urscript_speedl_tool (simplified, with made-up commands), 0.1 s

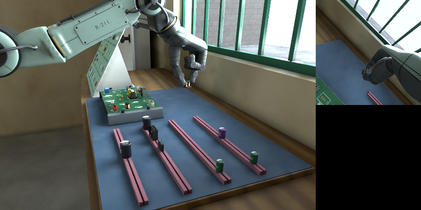R 85 177 692, 7 100 4, 84 -8 54, 7, tips 20 39 148, 21 76 150, 8 53 78, -14 51 69. Base. Camera 291, -1 35 94, 100 2 0

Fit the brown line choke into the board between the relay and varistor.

speedl(in_tool([0.243, -0.107, -0.003, -0.03, 0.12, -1.29]), a=5)
rq_move(255)
set_thumb([0.000, 0.000, 0.000])
set_index([0.000, 0.000, 0.000])
set_middle([0.000, 0.000, 0.000])
set_ring([0.000, 0.000, 0.000])
set_base([0.000, 0.000, 0.00])
